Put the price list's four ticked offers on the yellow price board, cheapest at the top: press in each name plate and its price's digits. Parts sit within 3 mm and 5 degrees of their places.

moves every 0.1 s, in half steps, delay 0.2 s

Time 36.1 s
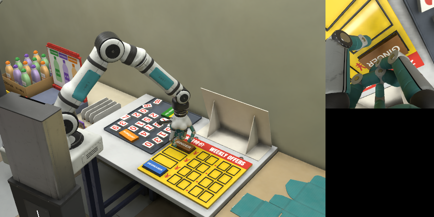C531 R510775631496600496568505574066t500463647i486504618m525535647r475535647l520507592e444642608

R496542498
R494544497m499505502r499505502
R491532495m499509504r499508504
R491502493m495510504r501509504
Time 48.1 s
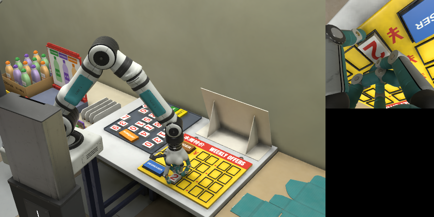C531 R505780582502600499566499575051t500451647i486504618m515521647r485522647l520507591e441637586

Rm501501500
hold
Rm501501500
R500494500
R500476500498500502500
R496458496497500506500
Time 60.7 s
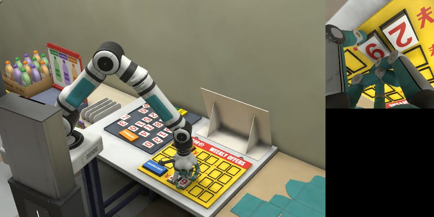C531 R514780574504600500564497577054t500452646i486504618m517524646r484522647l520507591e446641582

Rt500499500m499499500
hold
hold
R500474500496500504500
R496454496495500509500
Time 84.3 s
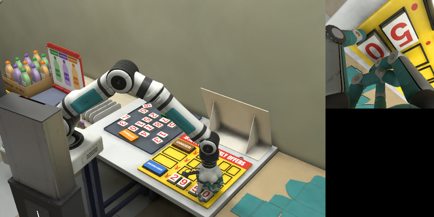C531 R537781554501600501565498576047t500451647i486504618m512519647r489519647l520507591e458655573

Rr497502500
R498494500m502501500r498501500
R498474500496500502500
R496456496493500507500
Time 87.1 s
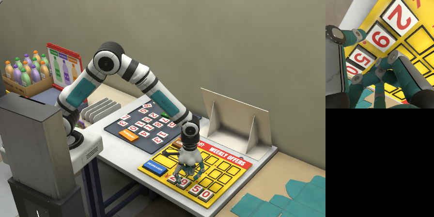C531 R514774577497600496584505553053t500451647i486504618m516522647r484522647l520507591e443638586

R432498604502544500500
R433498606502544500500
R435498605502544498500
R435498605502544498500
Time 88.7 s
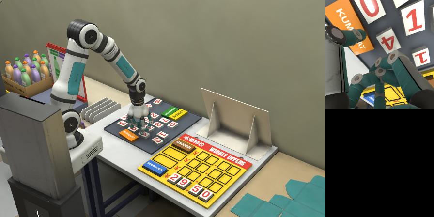C531 R459773666500600499581499441053t500451647i486504618m516522647r484522647l520507591e417631620

R483522528502508500500
R493516511
hold
hold
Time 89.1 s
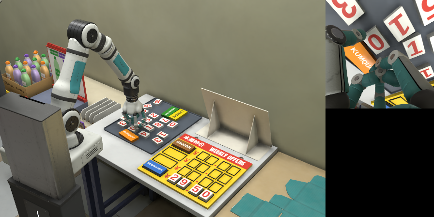C531 R453777676500600499575499434053t500451647i486504618m516522647r484522647l520507591e417633626

hold
hold
hold
R502498496
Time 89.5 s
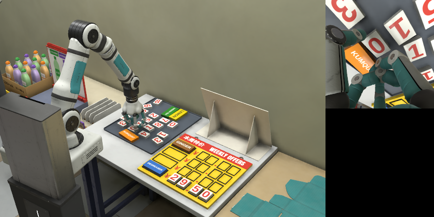C531 R454777676500600500575500434053t500451647i486504618m516522647r484522647l520507591e417633626

hold
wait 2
R502510498
R502520500
R500524500
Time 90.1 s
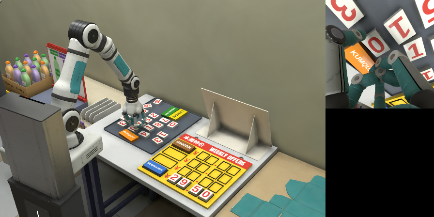C531 R454777676500600500575500434053t500451647i486504618m516522647r484522647l520507591e418634626

R500522498
R500514496
hold
hold
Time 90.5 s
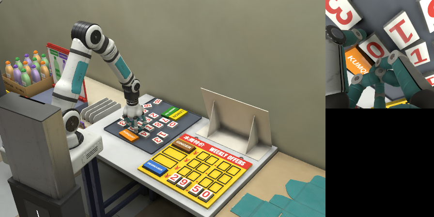C531 R454783676500600500575500434053t500451647i486504618m516522647r484522647l520507591e420636629

Rt500504500m496494500r504495500
hold
hold
hold
Rt500504499m498497499r501498499
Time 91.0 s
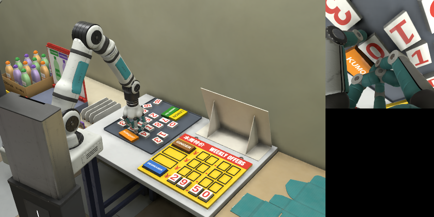C531 R454783676500600500575500434045t500454647i486504618m513518647r487518647l520507591e420636629

Rt500506498m498496498r502497498
Rt500508497m497496497r502496497
Rt500510497m497495497r502495497
Rt500510497m497494496r502494497
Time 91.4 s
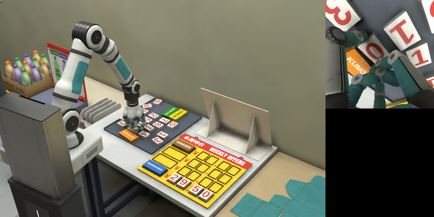C531 R454783676500600500575500434042t500455646i486504618m512517647r488517647l520507591e420636629

Rt500511498
hold
hold
R503472494500498500500
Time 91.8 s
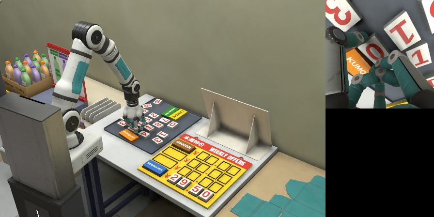C531 R454783676500600500575500434042t500456646i486504618m512518646r488517646l520507591e420636629

R511448487500494500500
R534448460502486500500
R559468431500478500500
R575486414500472500500
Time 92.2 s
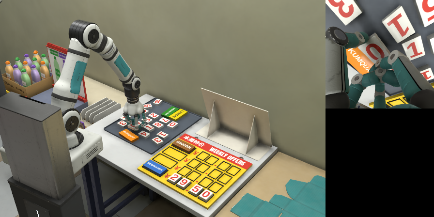C531 R457775672500600500578500438042t500456646i486504618m512518646r488517646l520507591e418632623

R581496409500468500500
R582500405500464500500
R582500405500460498500
R582500405500458498500
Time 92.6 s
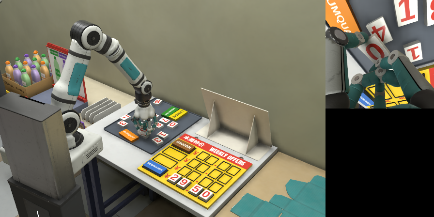C531 R474773653499600501591501458042t500456646i486504618m512518646r488517646l520507591e423631614

R582498405500456498500
R582500405498454498500
R582500405498454498500
R583500407500454498500
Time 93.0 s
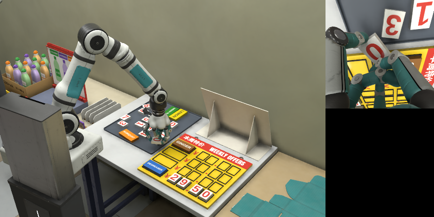C531 R491773633500600501599500489042t500456646i486504618m512518646r488517646l520507591e431633607

R583500407500454498500
R582500405498454498500
R582500405498454498500
R581498407500454498500
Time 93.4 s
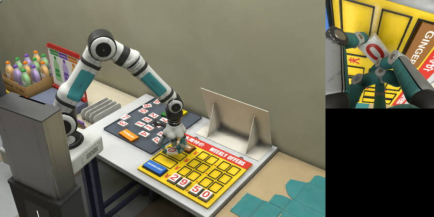C531 R511774610500600501596500527042t500456646i486504618m512518646r488517646l520507591e440637599

R581498407500456498500
R581500407500458498500
R581500407500460498500
R577498411498464498500
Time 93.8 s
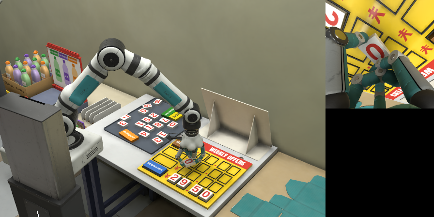C531 R528774590500600502583499556042t500456646i486504618m512518646r488517646l520507591e450644590

R572498416498470498500
R563500427500474498500
R552504438500480498500
R538512456500486498500
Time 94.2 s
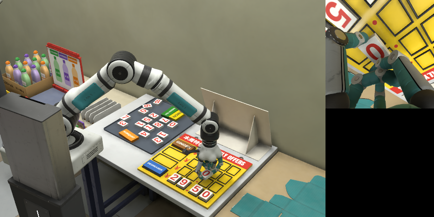C531 R542774574500600502570499571042t500456646i486504618m512518646r488517646l520507591e459653582

R525518471500490498500
R511512487
hold
R498498500
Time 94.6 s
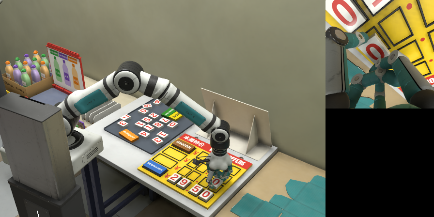C531 R548777567500600502564498576042t500456646i486504618m512518646r488517646l520507591e463660579

hold
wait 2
R496498500
R494498503
hold
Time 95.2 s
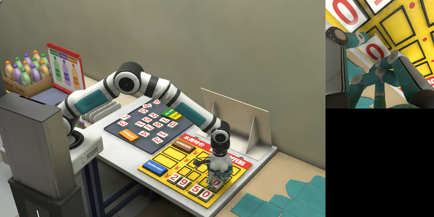C531 R548777567500600502565498576042t500456646i486504618m512518646r488517646l520507591e463660579

hold
hold
R498504498496500498500
R496510498494498499500
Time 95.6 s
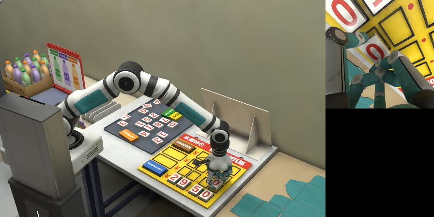C531 R548777568500600502565498576042t500456646i486504618m512518646r488517646l520507591e463659579

R496512500496498498500
R496510500
R498506500
hold
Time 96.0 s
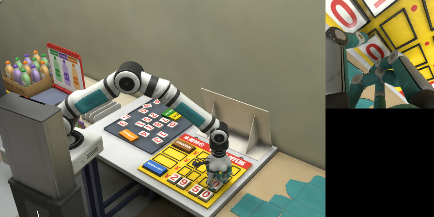C531 R547780567501600499564500577042t500456646i486504618m512518646r488517646l520507591e463660579

Rt500499500m501498501r501499500
Rt500498501m501497502r501498501
Rt500494500m503503501r497503501
Rt500493500m505507500r495506500
Rt500494498m506509499r496505499
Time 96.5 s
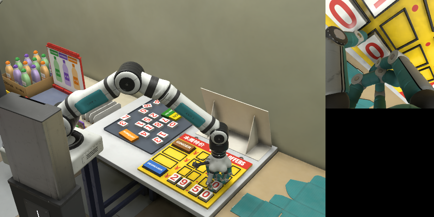C531 R548780567501600499564500577043t500452647i486504618m512516647r488517647l520507591e463660579

Rt500499499m506510498r499502499
Rt500502499m501503499
Rt500505500m498498500
Rt500508500m496496501
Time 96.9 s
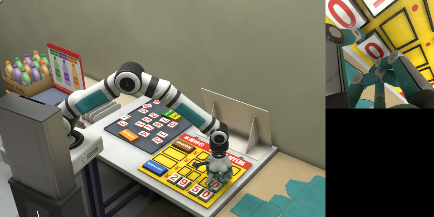C531 R548780568501600499564500577055t500450646i486504618m517525645r485521646l520507591e463660579

Rt500502501m497496501
Rt500498501m499498501
R498498500t500495501
hold
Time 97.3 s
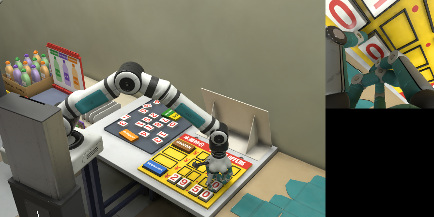C531 R548780567501600499564500577049t500453646i486504618m514521646r485521646l520507591e463660579

Rt500498500
Rt500501500m501500500
R498494500t500502499
R498474500498500502500
R496456496497500506500t500500499
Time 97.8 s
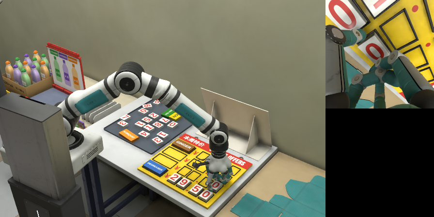C531 R548780567501600499564500577051t500451647i486504618m515521647r485521646l520507591e463660579

R479466474495500507500t500499501
R463490456495500507500
R470512465t500499501
R489526487
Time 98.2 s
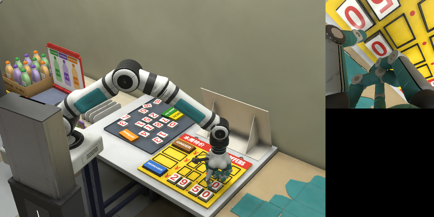C531 R544775563497600496564505577051t500451647i486504618m515521647r485521646l520507591e461657578

R498538500
R498542502r499501501
R494542501m501506503r497505503
R492532499m501512506r495510506
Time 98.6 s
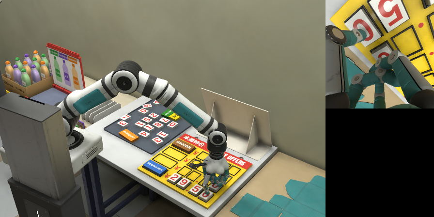C531 R543778561498600496564504577046t500451647i486504618m515516643r486517644l520507591e462659577

R492502499t500502500m500515506r496512506
R492474499t500503499m499517506r496513506
R496472500t500501499m502518505r495514505
R498480502t500499500m502503501r498503501
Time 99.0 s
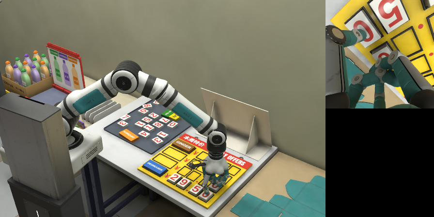C531 R542776561497600496564505577056t500452646i486504618m514527648r484525648l520507591e461657577

Rm502493499r501495499
R498496500m501489497r503492497
R496498504500502500500m500491497r503493497
R485496526500506500500
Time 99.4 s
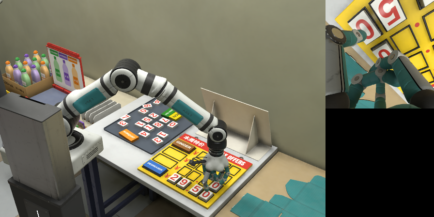C531 R542774561496600496564506577058t500451646i486504618m516527648r483526649l520507591e460656578

R473494551500510500500m500497499
R460496575500514500500r500499500
R451498592500520498500r500499500
R446498602500524498500
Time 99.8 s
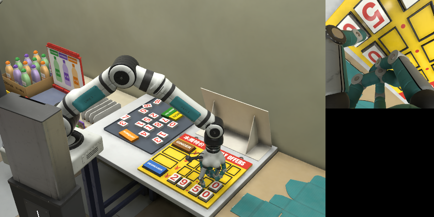C531 R538774571496600496569506572053t500451646i486504618m516522646r485522647l520507591e458652582

R443496607500528498500
R443498609500530500500
R443498611502532500500
R443498611502532498500
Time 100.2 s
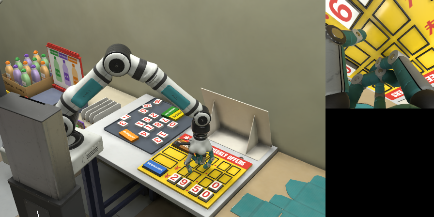C531 R525774597497600496584505555052t500451646i486504618m516521646r485522647l520507591e451645592

R441496611500534498500
R441498609500536498500
R443498609502536498500
R443498609502538498500
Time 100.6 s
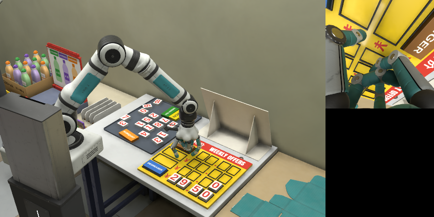C531 R515774618497600496594504535052t500451646i486504618m516521646r485522647l520507591e445641603

R443496611502538498500
R441498609502538500500
R443498609502538500500
R443498609502538498500
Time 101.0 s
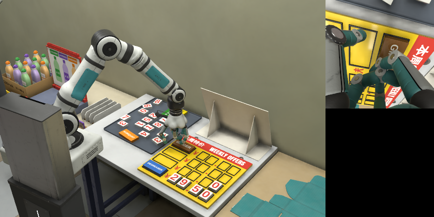C531 R503774642498600497600502508052t500451646i486504618m516521646r485522647l520507591e439639612

R443498609502538498500
R443498609504538500500
R443498609504536500500
R443498609502536500500
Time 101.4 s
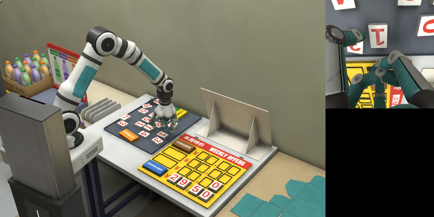C531 R491773666499600498598501479052t500451646i486504618m516521646r485522647l520507591e434640622

R445498608502534500500
R445498608502532500500
R443498607502530500500
R445498604502528498500
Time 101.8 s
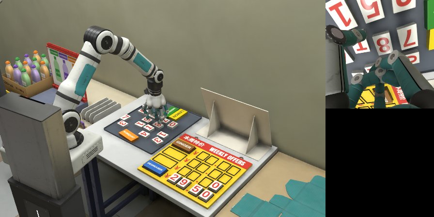C531 R479773689499600499590500456052t500451646i486504618m516521646r485522647l520507591e429643633

R450498596502524500500
R457500585502520500500
R463504570502516500500
R475514549502510500500
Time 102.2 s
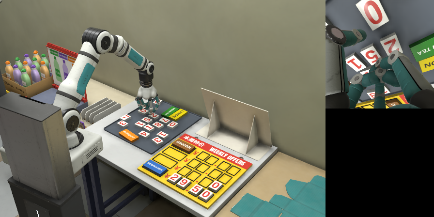C531 R469773711500600499580499440052t500451646i486504618m516521646r485522647l520507591e425648643

R485520528502506500500
R493514511
hold
R502498498
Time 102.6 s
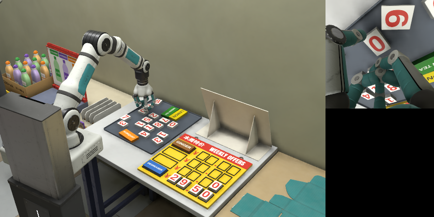C531 R465777719500600499577499436052t500451646i486504618m516521646r485522647l520507591e424653648

hold
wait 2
R502498496
hold
R502498496
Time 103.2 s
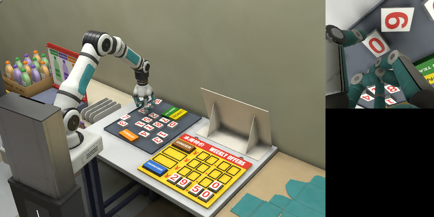C531 R465777719500600500577500436052t500451646i486504618m516521646r485522647l520507591e424653648

hold
hold
hold
R502510498
R502520498
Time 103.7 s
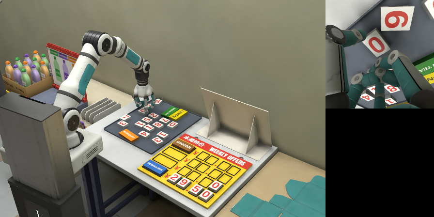C531 R465777718500600500577500436052t500451646i486504618m516521646r485522647l520507591e424652648

R502524498
R502522498
R500512498
R500504498
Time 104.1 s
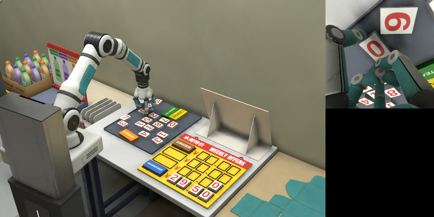C531 R465782719500600500577500436052t500451646i486504618m516521646r485522647l520507591e426655650

hold
hold
Rt500504500m496495500r504495500
hold
hold
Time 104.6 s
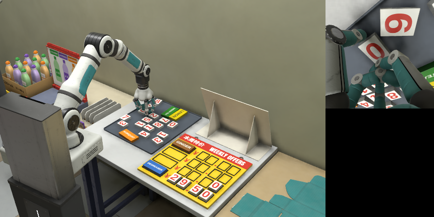C531 R465783719500600500577500436048t500453646i486504618m515520647r486520647l520507591e426655650

hold
Rt500504499m497497499r501497499
Rt500506499m496495499r502496499
Rt500508499m496494499r502495499
Rt500509498m496494498r503494498
Rt500510498m496493497r503494497
Rt500511497m497493496r503494496
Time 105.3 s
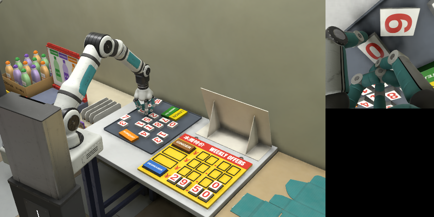C531 R465782719500600500577500436042t500455647i486504618m512517648r488517648l520507591e426655650

hold
hold
R503470492
R512444481500496500500
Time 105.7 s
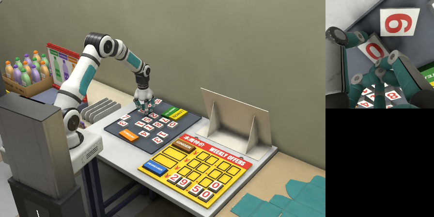C531 R465783719500600500577500436041t500455647i486504618m511517647r488517647l520507591e426655650

R535448452502488500500
R556470420500480502500
R570488400500474502500
R573494392500470500500
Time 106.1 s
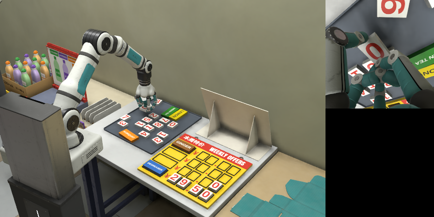C531 R472774709500600500582500442041t500455647i486504618m512517647r488517647l520507591e427648642

R575498390500468498500
R575498392500466498500
R575500392500464498500
R575500392498462498500
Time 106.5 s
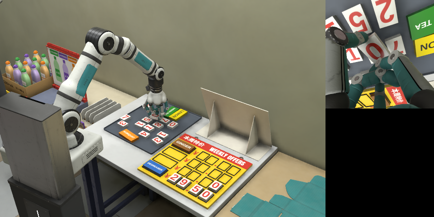C531 R488773686500600501593500463041t500455647i486504618m512517647r488517647l520507591e433644631

R573500390498460498500
R575498392500458500500
R575498392500458500500
R573500392498458498500
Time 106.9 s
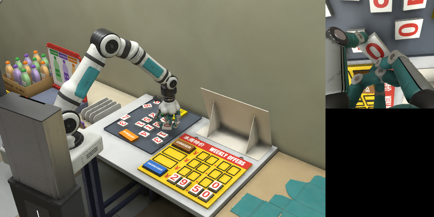C531 R503773663500600501600500491041t500455647i486504618m512517647r488517647l520507591e439643621

R573500392498458498500
R573498392500458498500
R573498392500458498500
R573498392498460498500
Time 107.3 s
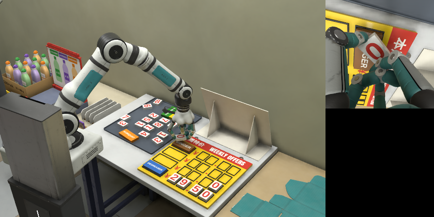C531 R519774639500600501597499522041t500456647i486504618m512517647r488517647l520507591e447645611

R573500394498460498500
R573498394500462498500
R573498392500464498500
R573498392498466498500
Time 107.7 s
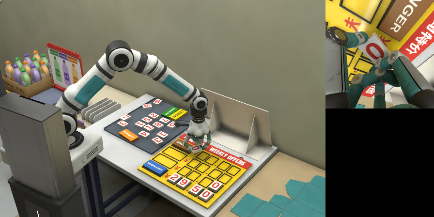C531 R535774616501600501587499550041t500456647i486504618m512517647r488517647l520507591e455650601

R570498396498468498500
R566498401500472498500
R559500411500476498500
R549504427500482498500
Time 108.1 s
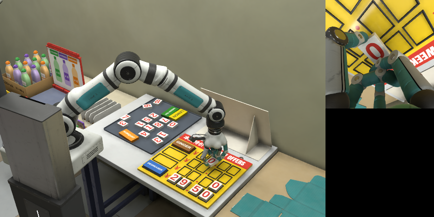C531 R551774594501600501573499569041t500456647i486504618m512517647r488517647l520507591e463658591

R535510446498486498500
R522516463498492498500
R510510483500496498500
R501502494
